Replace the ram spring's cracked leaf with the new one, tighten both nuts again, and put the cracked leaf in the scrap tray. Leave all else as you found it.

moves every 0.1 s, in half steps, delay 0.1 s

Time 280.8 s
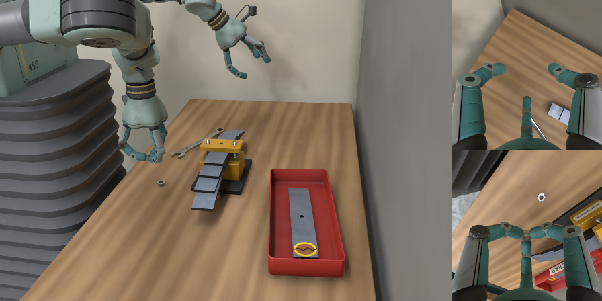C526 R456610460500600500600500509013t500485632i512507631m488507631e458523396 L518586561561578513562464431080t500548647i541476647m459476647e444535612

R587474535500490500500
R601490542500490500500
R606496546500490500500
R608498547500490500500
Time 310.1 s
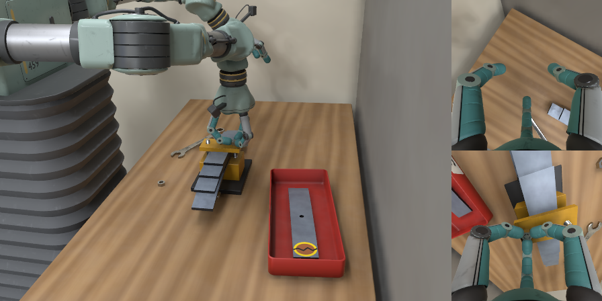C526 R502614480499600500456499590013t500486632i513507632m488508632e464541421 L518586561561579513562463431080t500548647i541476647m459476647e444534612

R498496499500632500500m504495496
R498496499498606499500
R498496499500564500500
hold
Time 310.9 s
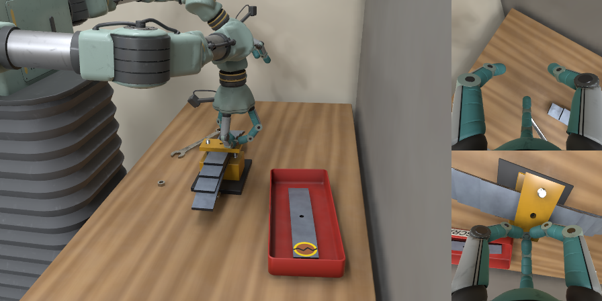C526 R502614480500600501542499591013t500485632i513507632m488506631e464545420 L518586561561579513562464431080t500548647i541476647m459476647e445534612

Rt500502498i497499498m502498499
Rt500500501i499500500m501500500
Rt500499500i501501500m499501500
R498498496t500497500i502501500m497501500
Rt500497499i503502499m496502499
hold
Ri502501500
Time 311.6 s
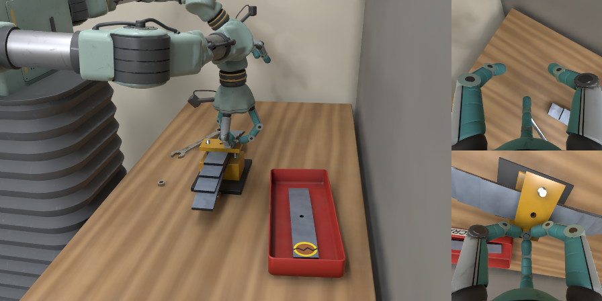C526 R502614479501600501542499591018t500482632i515508632m486508632e464545420 L518586561561579513562464431080t500548647i541476647m459476647e445534612

Rt500499500m499501501
R496496499500478500500i501501500m499501501
R496496499500436500500i501501500
R496496499500400500500i500501501m499501501
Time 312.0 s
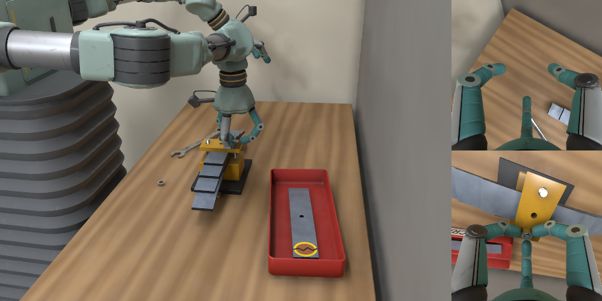C526 R502614479500600501540499592022t500480632i517509632m484509632e464545420 L518586561560579513562464431080t500548647i541476647m459476647e445534612

R497498498500382500500
R497498498500378500500
R498498499500376500500
R498496499500376500500
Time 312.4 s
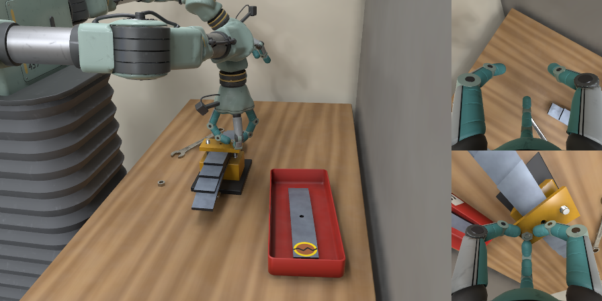C526 R502614479500600501475499597023t500480632i517510633m483510632e464542420 L518586561561579513562464431080t500548647i541476647m459476647e445534612

R497498498500376500500
R497496498500376500500
R497496498500376500500
R497496498500376500500
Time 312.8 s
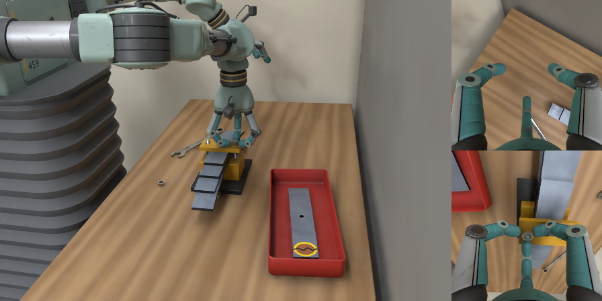C526 R502614479499600500415499553023t500480632i517510633m483510633e465538421 L518586561561579513562464431080t500548647i541476647m459476647e444534612

R497496498501376498500
R497498498500376500500
R496498499500376500500
R497498501500376500500
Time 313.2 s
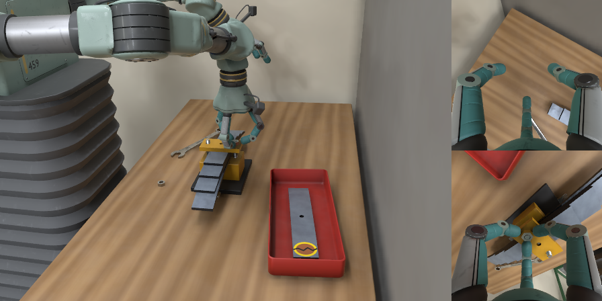C526 R502614479499600500402499480023t500480632i517510633m483510633e465535422 L518586561561579513562464431080t500548647i541476647m459476647e445534612

R498496499500376500500
R497496498500376500500
R497496498500376500500
R497498498502376501500
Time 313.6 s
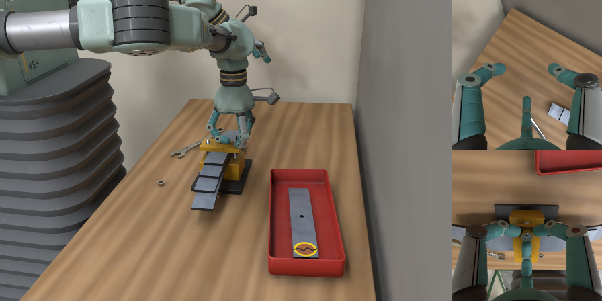C526 R502614479500600499443499418023t500480632i517510633m483510633e465533424 L518586561561579513562464431080t500548647i541476647m459476647e445534612

R497498498500376500500
R497498498500376500500
R497496498500376500500
R497496498500398500500
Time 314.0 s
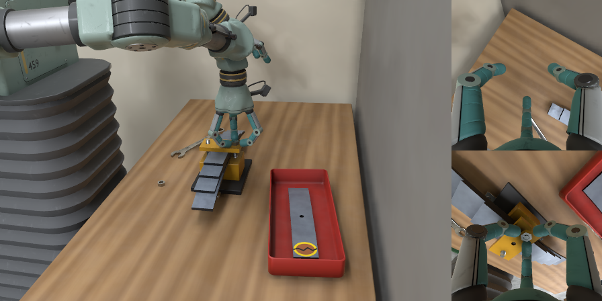C526 R502614479500600499515499401023t500480632i517510633m483510633e465531424 L518586561561579513562464431080t500548647i541476647m459476647e445534612

R497498498500438500500
hold
hold
Rt500505501i495497500m504497500
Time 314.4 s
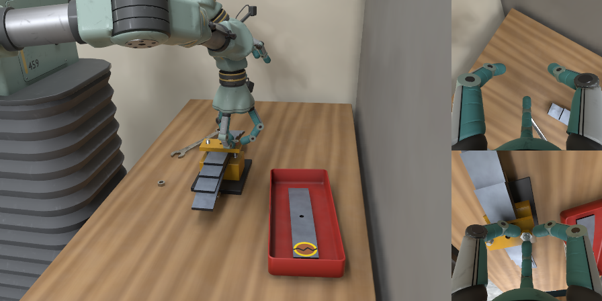C526 R502614479500600499558499418023t500480632i517510633m483510633e465530425 L518586561561579513562464431080t500548647i541476647m459476647e445534612

hold
Rt500505500i495497500m504497500
Rt500500499i499499499m501500499
R498496499t500501498i497498497m503499497
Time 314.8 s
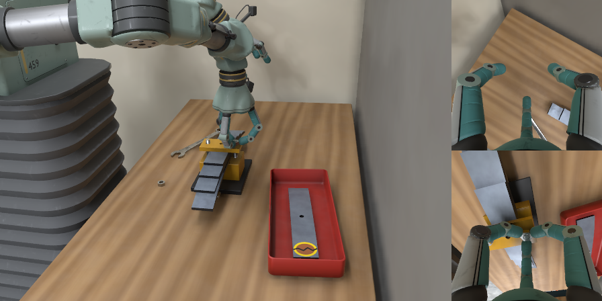C526 R502614479500600499558499418015t500484633i513507633m486508633e465530425 L518586561561579513562464431080t500548647i541476647m459476647e445534612

Rt500503497i495497495m506497496
R498496499501524498500t500505497i494497495m506496496
R497496498501568498500m506496496
R497496498501608498500i494497497e501518496
R497496498500628500500i496498498m505497497
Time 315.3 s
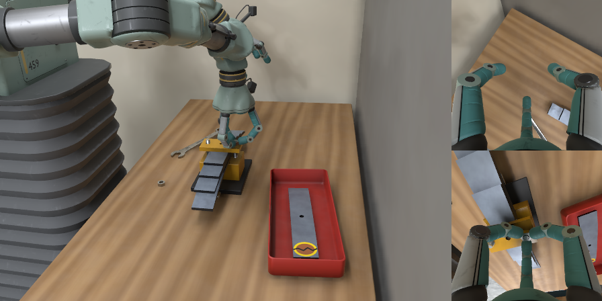C526 R502614479500600499545499411013t500485632i512507631m487507631e465530424 L518586561560579513562464431080t500548647i541476647m459476647e445534612

R498496499502632501500t500504498i495498498
R497496501500634500500i495497497m506496497
R498496499500634500500
R498496499500634500500m506495496
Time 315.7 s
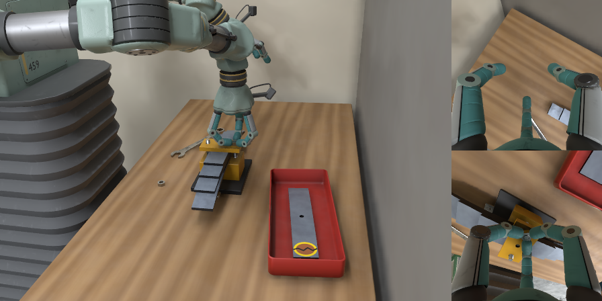C526 R502614479499600500468499405013t500485632i512507632m487508632e465533423 L518586561561578513562464431080t500548647i541476647m459476647e444535612

R498496499500634500500
R498496499500634500500
R498496499500634500500
R498496499501634498500
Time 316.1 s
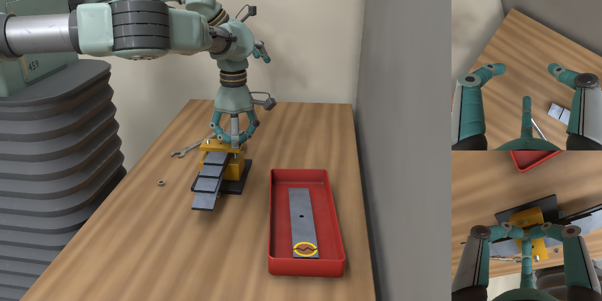C526 R502614479499600500409499459013t500485632i512507632m487508632e465535423 L518586561561578513562464431080t500548647i541476647m459476647e444535612

R498496499498632499500i494497496
R498496499498632499500
R498496499500634500500
R498496499501634498500
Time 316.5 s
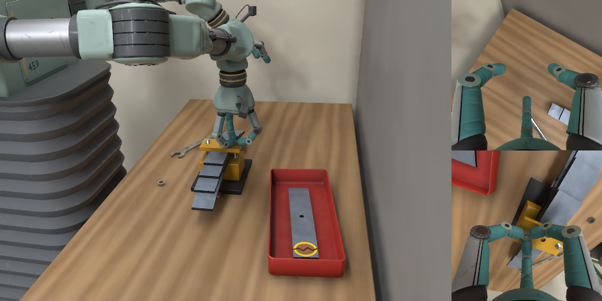C526 R501614479499600500407499538013t500486632i512507632m488507632e465537422 L518586561561579513562464431080t500548647i541476647m459476647e444535612

R498496499500634500500
R498496499500634500500
R499496497500610500500e498526499
R499496497500566500500
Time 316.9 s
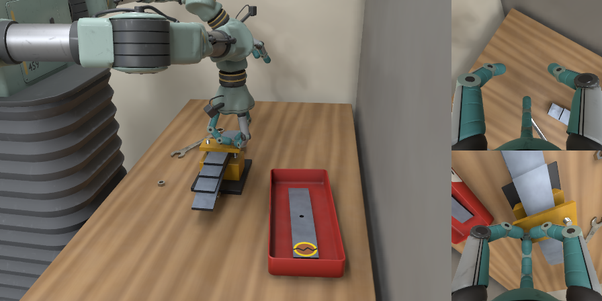C526 R501614480500600500465500594012t500485632i512507632m488507632e464540421 L518586561560579513562464431080t500548647i541476647m459476647e444535612

hold
hold
hold
Rt500503498i495498497m504496497
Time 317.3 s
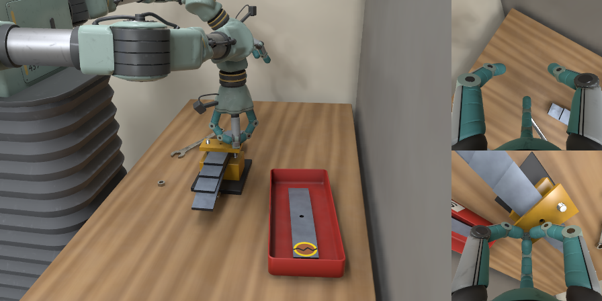C526 R502614479500600500493500600013t500485632i513507632m488507632e464543420 L518586561561578513562464431080t500548647i541476647m459476647e444535612

Rt500501499i498499499m501499499
Rt500499500i501500500m499500500
Rt500498500i502501500m498501500
Rt500496500i502502500m497502500
Rt500495500i503502499m496502500
Ri504503499m496502500
Ri503502500
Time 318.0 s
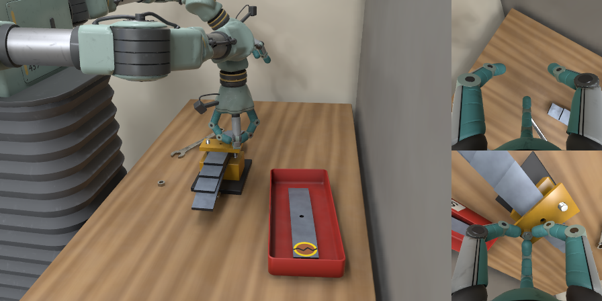C526 R502614479500600500493500600021t500480632i516509632m484509632e464543420 L518586561560579513562464431080t500548647i541476647m459476647e445535612

Rt500499500m498501500
hold
R496496499
R496492499
R496484499
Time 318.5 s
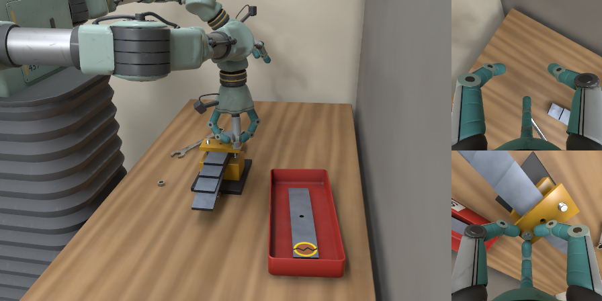C526 R502614479500600500493500600026t500479632i518511632m482510632e464543420 L518586561561579513562464431080t500548647i541476647m459476647e444535612

R498476499
R497470498
R497466498
R497464498
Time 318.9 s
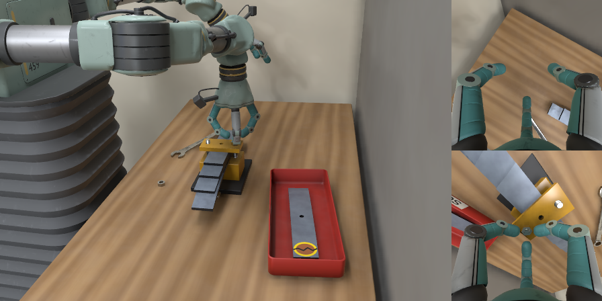C526 R502610480500600500493500600026t500479632i518511632m482510632e464540420 L518586561561579513562464431080t500548647i541476647m459476647e444535612

R498468499
R498476499
R497486498
R497492498
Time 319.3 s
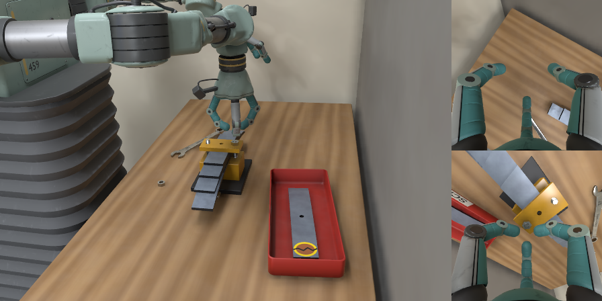C526 R502605480500600500493500600026t500479632i518511632m482510632e464537420 L518586561561578513562464431080t500548647i541476647m459476647e444535612

hold
hold
R497478498
R494462498500494500500
R487462498501472498500
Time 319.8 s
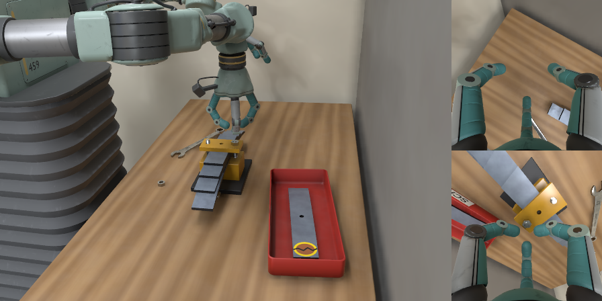C526 R502603479500600500493500600026t500479632i518511632m482510632e464536420 L518587561560579513562464431080t500548647i541476647m459476647e444535612

R476480496501446498500
R468500494501424498500
R464510493500412500500
R462514492500406500500
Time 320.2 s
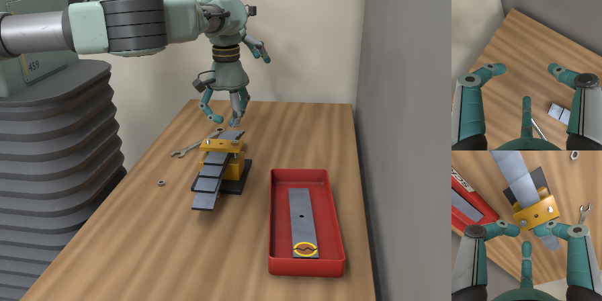C526 R498601479500600501460499592026t500479632i518511632m482510632e464532417 L518586561561578513562463431080t500548647i541476647m459476647e444535612

R462514492500406500500
R461512494500406500500
R461508494500406500500
R463504495500404500500
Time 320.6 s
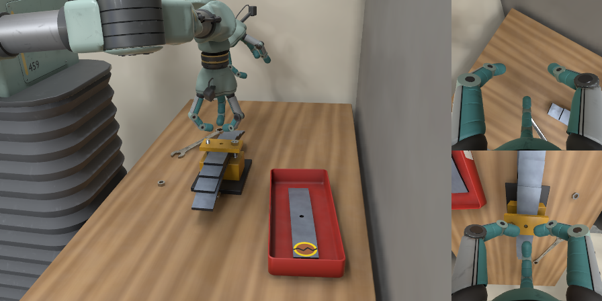C526 R492603478500600501416499555026t500479632i518511632m482510632e464531414 L518586561561579513562464431080t500548647i541476647m459476647e444535612

R461500494500404500500
R461498494500404500500
R462498492500406500500
R463498495500406500500
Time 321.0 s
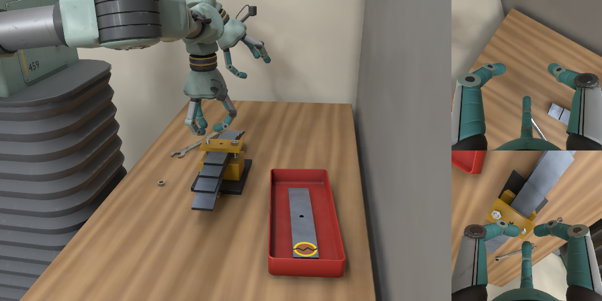C526 R485604477500600500400500499026t500479632i518511632m482510632e463528412 L518586561561579513562464431080t500548647i541476647m459476647e444535612

R461498494500406500500
R463496495500404500500
R464496493500404500500
R463498495500404500500
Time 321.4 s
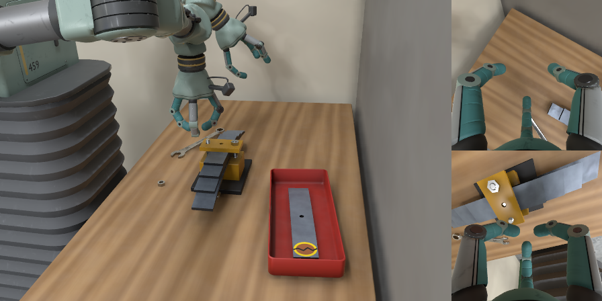C526 R479604476500600500417500444026t500479632i518511632m482510632e462525411 L518586561561579513562464431080t500548647i541476647m459476647e444535612

R461498494500406500500
R461498494502406501500
R462498492502406501500
R462498492500404500500
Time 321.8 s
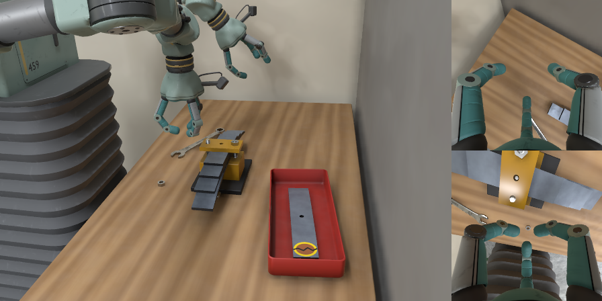C526 R473604476499600500462500407026t500479632i518511632m482510632e462521410 L518586561561579513562464431080t500548647i541476647m459476647e444535612

R461500494500404500500
R461508494500404500500
R463520495500406500500
R463536495500406500500
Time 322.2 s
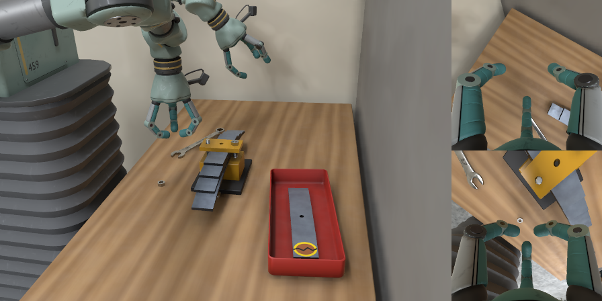C526 R466605475499600500520500402026t500479632i518511632m482510632e461519410 L518586561561579513562464431080t500548647i541476647m459476647e444535612

R463550495500406500500
R461562494500404500500
R462564492500406500500
R468562494500420500500
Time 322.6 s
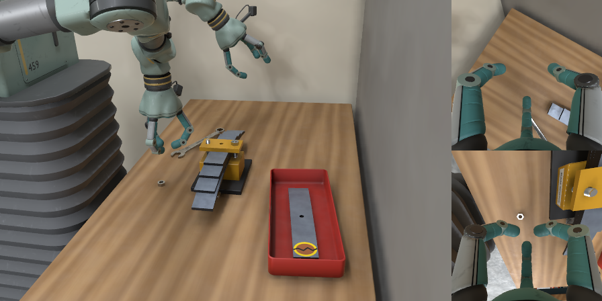C526 R460614474500600499571500430026t500479632i518511632m482510632e462521412 L518586561560579513562464431080t500548647i541476647m459476647e444535612

R474556495500438500500
R482544498500462500500
R489532498
R497516498
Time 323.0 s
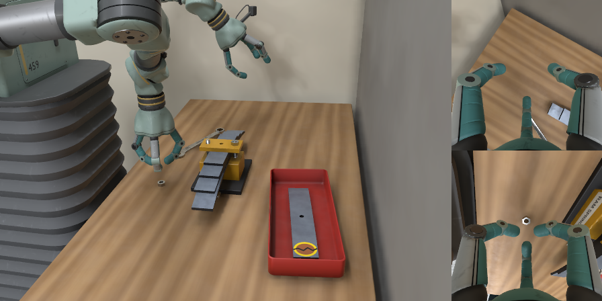C526 R456624473500600499591500459026t500479632i518511632m482510632e463526416 L518586561560579513562464431080t500548647i541476647m459476647e445535612

hold
hold
hold
R497504498501514498500
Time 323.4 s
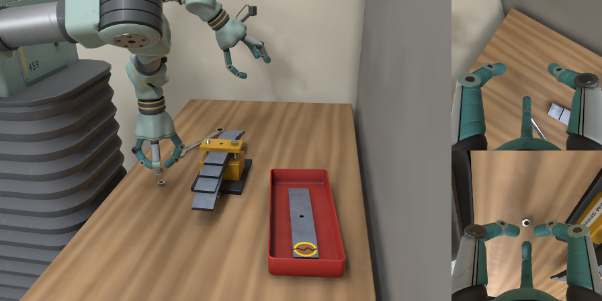C526 R456626473500600499592500460026t500479632i518511632m482510632e463527416 L518586561561579513562464431080t500548647i541476647m459476647e445535612

R497510498501530498500
R496520499503552499500
R498526499502564501500
R498530499502562501500
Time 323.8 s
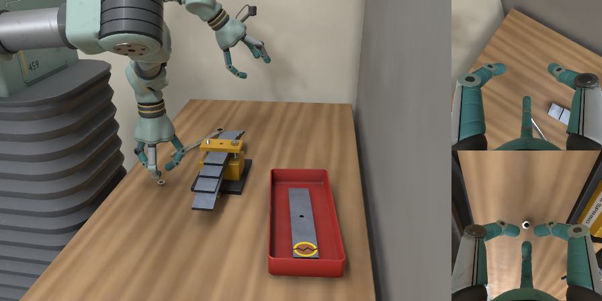C526 R456628473500600500581500442026t500479632i518511632m482510632e464530415 L518586561561579513562464431080t500548647i541476647m459476647e445535612

R498528499501548498500
R496522499501530498500
R496516499
hold
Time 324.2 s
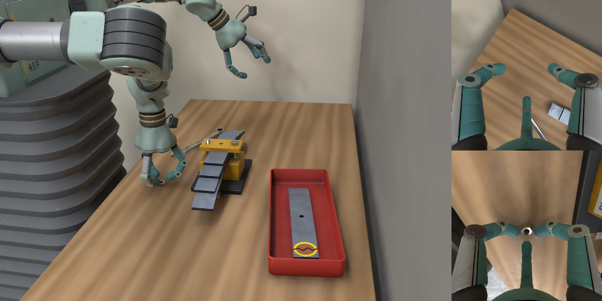C526 R456633473500600501562500422026t500479632i518511632m482510632e464538413 L518586561560579513562464431080t500548647i541476647m459476647e445535612

R498502499
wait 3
R497500498
R497502498
R497506498
